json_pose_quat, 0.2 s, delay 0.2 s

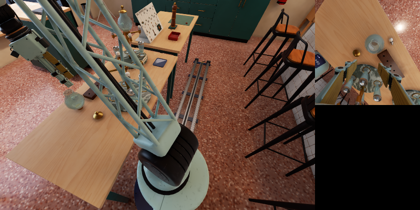R 687 -197 251, -28 -12 -95, 72 -68 -12, 80. Base. Camera 8 140 727, 24 -58 -78, -93 -38 0
{"arm": {"position": [0.687, -0.197, 0.251], "rotation": [0.000, -0.904, -0.400, 0.152], "gripper": 0.080}, "base": [0.000, 0.000, 0.000]}

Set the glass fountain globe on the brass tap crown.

{"arm": {"position": [0.721, -0.171, 0.217], "rotation": [0.002, -0.923, -0.386, 0.012]}}
